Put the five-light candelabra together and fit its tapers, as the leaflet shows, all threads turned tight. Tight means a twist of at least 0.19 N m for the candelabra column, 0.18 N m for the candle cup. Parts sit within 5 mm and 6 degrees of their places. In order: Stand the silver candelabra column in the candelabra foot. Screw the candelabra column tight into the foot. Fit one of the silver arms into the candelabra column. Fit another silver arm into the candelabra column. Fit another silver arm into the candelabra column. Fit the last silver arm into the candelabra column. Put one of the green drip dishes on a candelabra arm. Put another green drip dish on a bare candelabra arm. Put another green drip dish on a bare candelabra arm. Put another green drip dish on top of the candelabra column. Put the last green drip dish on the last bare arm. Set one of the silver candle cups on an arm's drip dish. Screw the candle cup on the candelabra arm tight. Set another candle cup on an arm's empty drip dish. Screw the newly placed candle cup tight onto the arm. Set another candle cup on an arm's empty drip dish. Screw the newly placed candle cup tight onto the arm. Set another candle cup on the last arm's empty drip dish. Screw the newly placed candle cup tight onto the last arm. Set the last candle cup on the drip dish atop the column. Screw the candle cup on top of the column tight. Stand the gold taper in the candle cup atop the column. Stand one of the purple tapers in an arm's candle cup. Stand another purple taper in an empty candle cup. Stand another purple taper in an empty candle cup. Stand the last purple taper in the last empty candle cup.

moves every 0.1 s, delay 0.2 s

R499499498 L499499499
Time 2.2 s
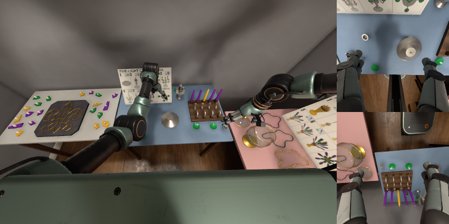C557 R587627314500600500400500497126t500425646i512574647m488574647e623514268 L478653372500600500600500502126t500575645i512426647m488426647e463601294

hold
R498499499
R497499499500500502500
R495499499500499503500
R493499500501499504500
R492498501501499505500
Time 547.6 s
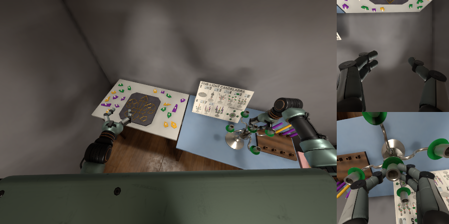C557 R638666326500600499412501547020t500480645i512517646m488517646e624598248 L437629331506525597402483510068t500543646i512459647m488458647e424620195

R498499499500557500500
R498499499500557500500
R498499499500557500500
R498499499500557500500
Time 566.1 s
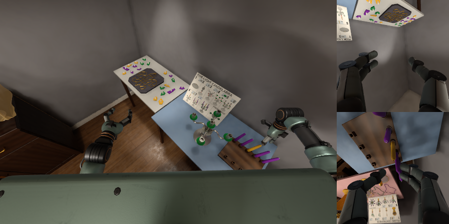C557 R651674303514595474589500546028t500477645i512523646m488522646e624598244 L437629331506525597402483510068t500543646i512459647m488458647e424620195

R500501499t500499501i500501500m500501500
hold
R499499498
hold
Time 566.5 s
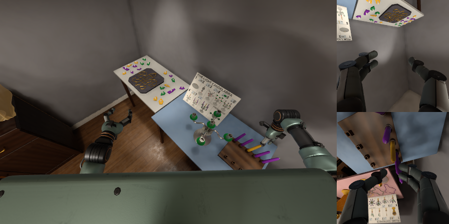C557 R651677303514595473589500546025t500478645i512521646m488520646e623600245 L437629331506525597402483510068t500543646i512459647m488458647e424620195

hold
R499513499
R500526499
R499531499
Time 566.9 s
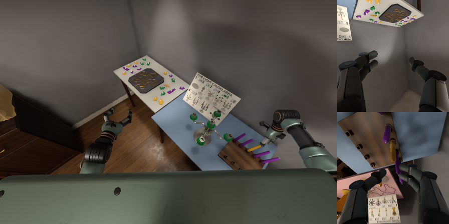C557 R651677303514595473589500546027t500477645i512522646m488521646e623600245 L437629331506525597402483510068t500543646i512459647m488458647e424620195

R500528500
R499525500
R499522500
R499521499
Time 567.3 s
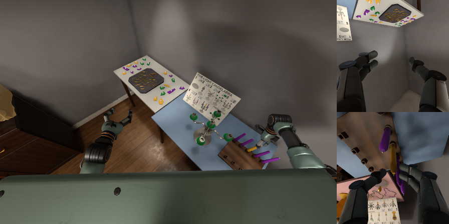C557 R652688303514595472589500546027t500477646i512522646m488521646e617607248 L437629331506525597402483510068t500543646i512459647m488458647e424620195

R499521499
R499516499
R499510499
R500504499
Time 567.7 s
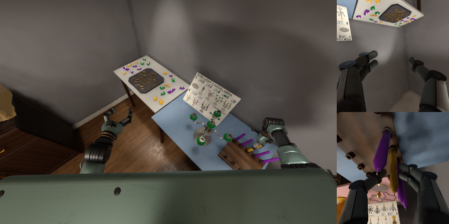C557 R652698303514595472589500546027t500477646i512522646m488521646e611611253 L437629331506525597402483510068t500543646i512459647m488458647e424620195

R500502499
hold
hold
hold
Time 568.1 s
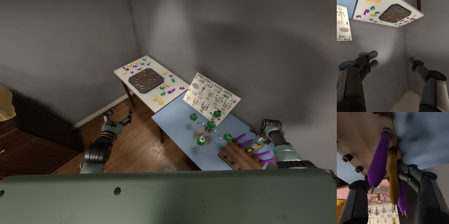C557 R652701303514595473589500546027t500477646i512522646m488521646e610612255 L437629331506525597402483510068t500543646i512459647m488458647e424620195

Rt500505500i500496500m500496500
R499499500
Rt500505500i500496500m500496500
Rt500505500i500496500m500496500
Rt500505500i500496500m500496500
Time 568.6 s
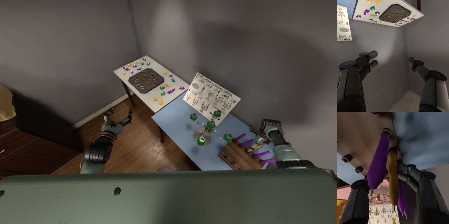C557 R652702303515595473589500546020t500481646i512519646m488518646e610612255 L437629331506525597402483510068t500543646i512459647m488458647e424620195

Rt500505500i500496500m500496500
Rt500505500i500496500m500496500
Rt500501500i500496500m500496500
Rt500505498i500497499m500497499
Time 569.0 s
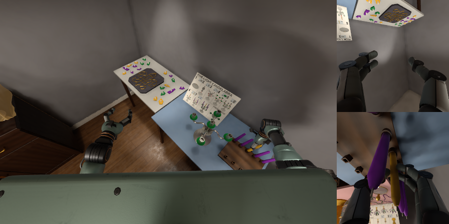C557 R652702303515595473589500546011t500487646i512515646m488514647e610612255 L437629331506525597402483510068t500543646i512459647m488458647e424620195

Rt500514493i500490496m500490496
Rt500523488i500485493m500484493
Rt500523487i500483492m500483492
Ri500482492m500483492
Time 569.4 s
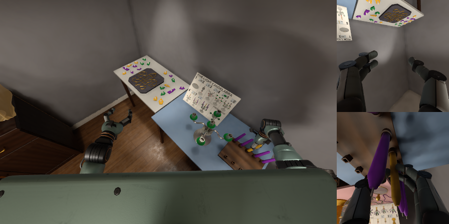C557 R652702303515595473589500546008t500488645i512513646m488512646e610612255 L437629331506525597402483510068t500543646i512459647m488458647e424620195

Rt500522488
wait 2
R499491499
R499483499
R500477499
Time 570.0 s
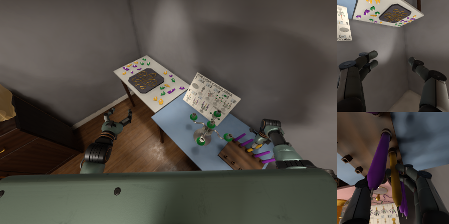C557 R652702303515595473589500546006t500489644i512513646m488512646e610612255 L437629331506525597402483510068t500543646i512459647m488458647e424620195

R499473498499497501500
R497465497498482506500
R493460497496467512500
R487456496495456515500
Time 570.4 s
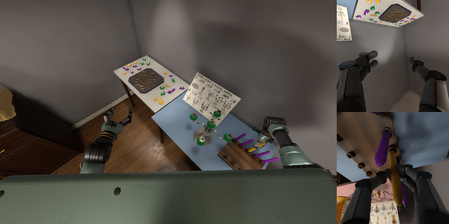C557 R652693303515595473588500548006t500490644i512513646m488512646e614609251 L437629331506525597402483510068t500543646i512459647m488458647e424620195

R481456497495450517500
R475456499495447517500
R471456503495448517500
R465455510497447517500
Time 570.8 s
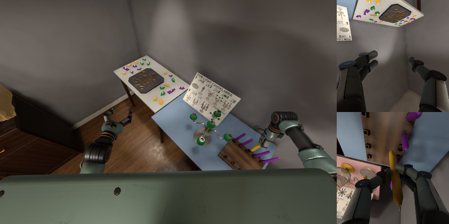C557 R647676302512596475546517587006t500490644i512513646m488512646e624599242 L437629331506525597402483510068t500543646i512459647m488458647e424620195

R461455516499448517500
R456455522502450516500
R453455526504452515500
R451458528507455513500
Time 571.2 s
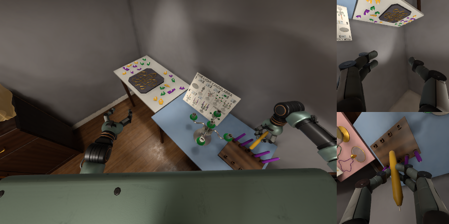C557 R633659306508597478469524592006t500490644i512513646m488512646e631586241 L437629331506525597402483510068t500543646i512459647m488458647e424620196

R450462530508457512500
R447467531510457511500
R444473530512458509500
R441480528515457507500t500521489
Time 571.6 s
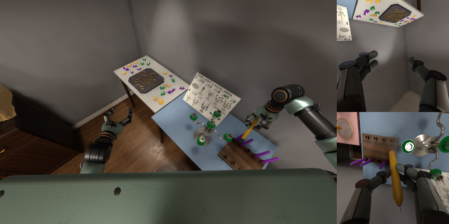C557 R611640319499600490412504547006t500490644i512513646m488512646e627593250 L437629331506525597402483510068t500543646i512459647m488458647e424620196

R439487526517456506500
R439496522518456505500
R441502518519457503500
R458505511516464500500
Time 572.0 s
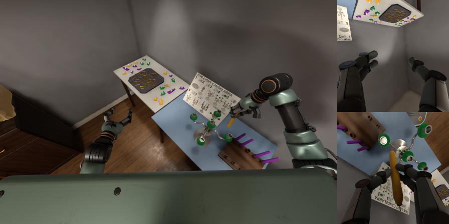C557 R589633330490599506401491494006t500490644i512513646m488512646e616606256 L437629331506525597402483510068t500543646i512459647m488458647e424620195

R476505505512473499500
R488503502508482499500
R494502500505490499500
R497501499502495500500
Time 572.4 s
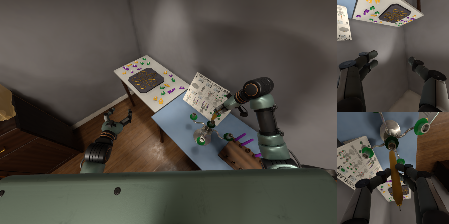C557 R571635336481596521418497442006t500490644i512513646m488512646e601618258 L437629331506525597402483510068t500543646i512459647m488458647e425620195

R498500499501497500500
hold
hold
hold
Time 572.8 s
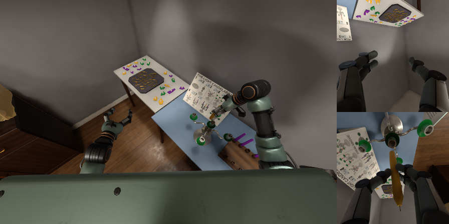C557 R569636337480595523425500434006t500490644i512513646m488512646e599619257 L437629331506525597402483510068t500543646i512459647m488458647e424620195

Ri500481491
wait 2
R507501494496500501500
R512502489493500501500
R511504490494500501500
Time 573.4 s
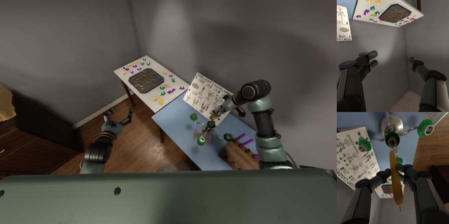C557 R569636337479595523425500434006t500490644i512513646m488512646e601618257 L437629331506525597402483510068t500543646i512459647m488458647e424620195

R507505493
R503504496499500500500
R500502498499500500500
hold
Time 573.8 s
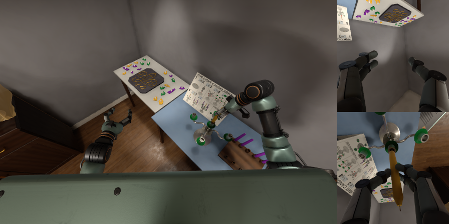C557 R573638334478596516425494434006t500490644i512513646m488512646e605615255 L437629331506525597402483510068t500543646i512459647m488458647e424620195

R499500499
hold
hold
hold
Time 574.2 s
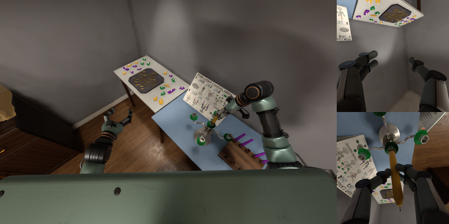C557 R573638334478596515425494434006t500490644i512513646m488512646e605616255 L437629331506525597402483510068t500543646i512459647m488458647e424620195

R500499498t500520490m500483492
R500500498
R500501498
R500502499
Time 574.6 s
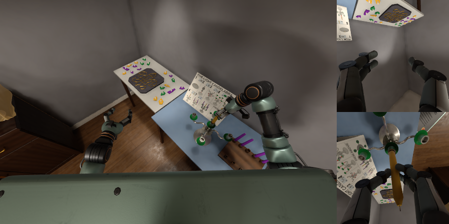C557 R573639333478596515425494434006t500490644i512513646m488512646e605616255 L437629331506525597402483510068t500543646i512459647m488458647e424620195

R500502499
R499502499
R499503498
R500504498
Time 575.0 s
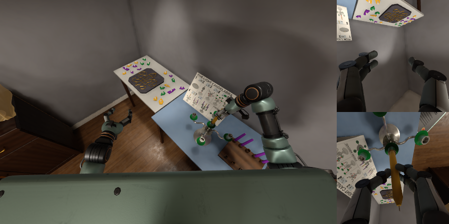C557 R573640333478596515425493434006t500489645i512513646m488512646e605616255 L437629331506525597402483510068t500543646i512459647m488458647e424620195

R500504499
R500504499
R499505499
R499505498
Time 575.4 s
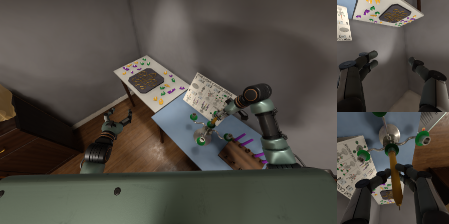C557 R573642333478596515425494434006t500489645i512513646m488512646e604617254 L437629331506525597402483510068t500543646i512459647m488458647e424620195

R499505498
R500505499
R500504499
R500502499
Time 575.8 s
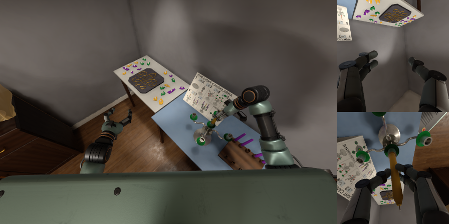C557 R573644333478596515425494434006t500489645i512513646m488512646e603617253 L437629331506525597402483510068t500543646i512459647m488458647e424620195

R500501498
R500499499
R500499499
hold
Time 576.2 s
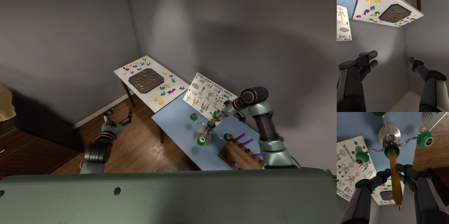C557 R573645333478596515425494434006t500489645i512513646m488512646e603618252 L437629331506525597402483510068t500543646i512459647m488458647e424620195

hold
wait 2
Rt500512495i500488495m500490496
Rt500502499i500498499m500498499
Rt500499500i500501500m500501500
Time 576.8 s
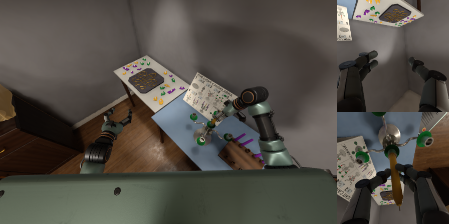C557 R573645333478596515425494434006t500489645i512513646m488512646e603618252 L437629331506525597402483510068t500543646i512459647m488458647e424620195

Rt500498500i500502500m500502500
Rt500497500i500503500m500503500
Rt500493500i500506500m500506500
Rt500490500i500509500m500509500
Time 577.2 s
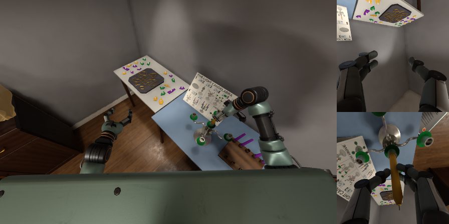C557 R573645333478596515425494434011t500487645i512515646m488514646e603618252 L437629331506525597402483510068t500543646i512459647m488458647e424620195

Rt500493500i500505500m500507500
Rm500503500
hold
hold
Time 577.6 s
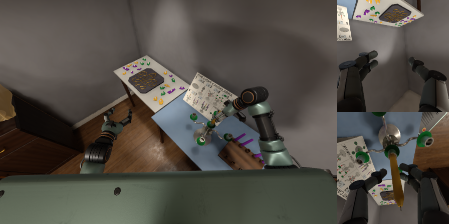C557 R573645333478596515425494434027t500478645i512522646m488522646e603618252 L437629331506525597402483510068t500543646i512459647m488458647e424620195

hold
Rm500500501
R501496497
R503491495
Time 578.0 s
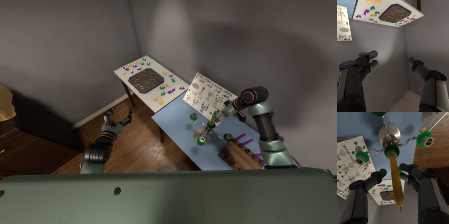C557 R573645333478596515425494434027t500478645i512522646m488522646e603618252 L437629331506525597402483510068t500543646i512459647m488458647e424620195

R505486492
R507481490
R509478488
R510475487
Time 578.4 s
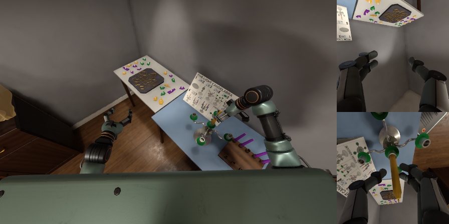C557 R575641331478596515425494434027t500478645i512522646m488522647e607615252 L437629331506525597402483510068t500543646i512459647m488458647e424620195

R511474486499502500500
R512475486498506500500
R518484487495514499500
R531500488490528496500
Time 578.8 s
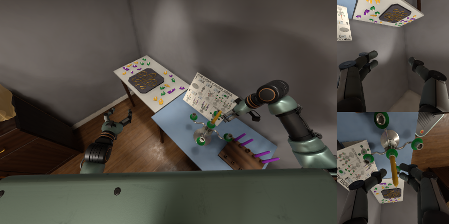C557 R579631326479597515424494436027t500478645i512522646m488522647e621602249 L437629331506525597402483510068t500543646i512459647m488458647e424620195

R543516490487540494500
R549526491488546492500
R549532493491550490500
R542534496494551489500
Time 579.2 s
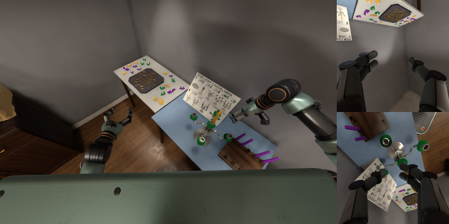C557 R594634322491599508403493477027t500478645i512522646m488522647e632585246 L437629331506525597402483510068t500543646i512459647m488458647e424620196

R535536498497553489500
R529536500501552490500
R528537502504554490500
R528538502505554490500
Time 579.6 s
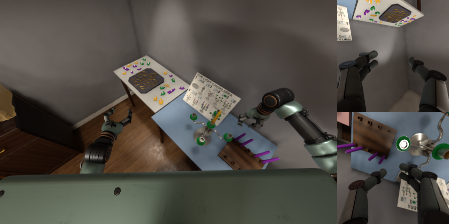C557 R612649321508600500413507549027t500478645i512522646m488522647e628593244 L437629331506525597402483510068t500543646i512459647m488458647e424620195

R529537502506552489500
R529537502507551489500
R527535502507549489500
R518527502507538491500
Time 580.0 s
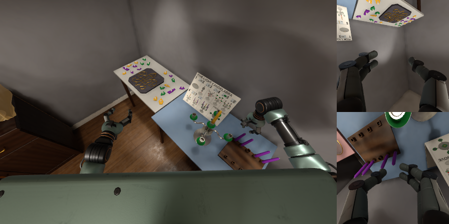C557 R625665322521598495473510596027t500478645i512522646m488522647e619605245 L437629331506525597402483510068t500543646i512459647m488458647e424620195

R509518501506526493500
R504510500504516496500
R502504500502509498500
R500501499501504498500
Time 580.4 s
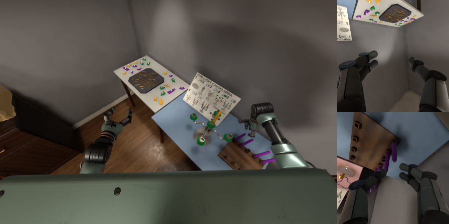C557 R633676322529595491526502597027t500478645i512522646m488522647e610613249 L437629331506525597402483510068t500543646i512459647m488458647e424620195

R499500499501502499500
hold
R500499499
hold
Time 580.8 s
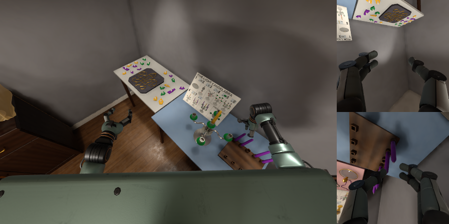C557 R633677322529595490530500595027t500478645i512522646m488522647e609613249 L437629331506525597402483510068t500543646i512459647m488458647e424620195

hold
R499513500500504500500
R499527501500508500500
R499531501500507500500
R499527501
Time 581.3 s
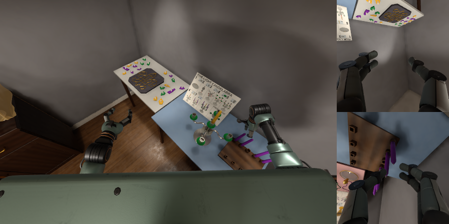C557 R633682323529595489536501593027t500478645i512522646m488522647e606615251 L437629331506525597402483510068t500543646i512459647m488458647e424620196

R499524500
R499522499
R500522498
R500521499
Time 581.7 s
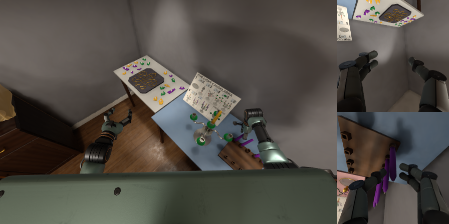C557 R633692323528595488538501592027t500478645i512522646m488522647e602618254 L437629331506525597402483510068t500543646i512459647m488458647e424620195

R500516499
R499510499
R499504499
R499501499
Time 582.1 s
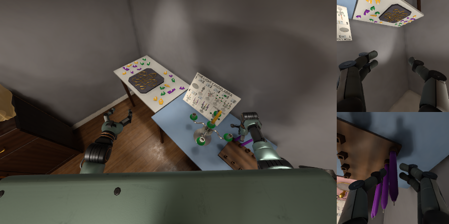C557 R633701323528595488538501593027t500478645i512522646m488522647e598620257 L437629331506525597402483510068t500543646i512459647m488458647e424620195

R500500499
hold
hold
hold
Rt500503501i500497501m500495500
